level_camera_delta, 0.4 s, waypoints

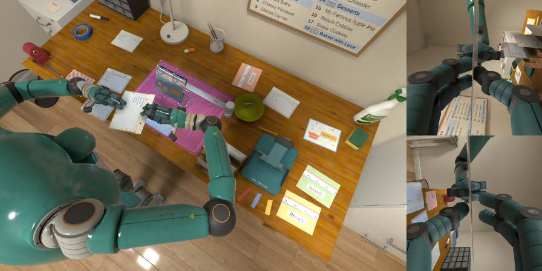R -210 633 318, -98 0 21, 1 -100 1, 11, tips 0 -15 145, 12 13 147, -12 13 147. L -310 645 356, 87 -15 -46, 14 99 -6, 0, tips 0 6 145, 12 -7 146, -12 -6 147. Base. Camera 948, -1 94 35, 100 1 0

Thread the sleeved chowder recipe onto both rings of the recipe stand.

R500500500500500500576t500459500i500541500m500542500 L500500500500500500501t500485492i500511495m500513494 B500500500
